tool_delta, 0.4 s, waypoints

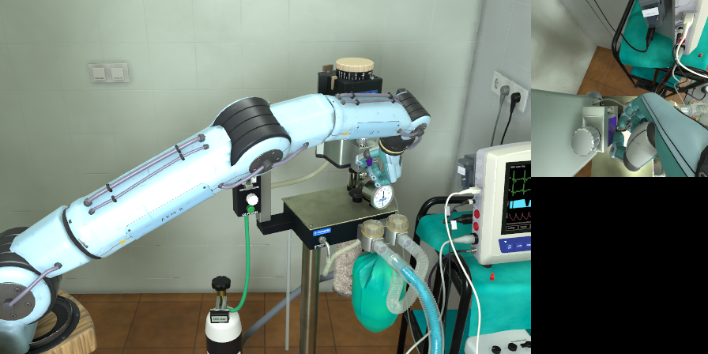R 233 523 1118, -65 56 52, 73 66 19, 2, tips 17 34 106, 18 59 108, 7 44 74, -10 40 66, -22 39 59. Camera 1767, 0 44 90, 100 0 0

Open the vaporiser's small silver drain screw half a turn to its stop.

R501500502500499500498t501503500i500499500m500500500r500500500l500500500
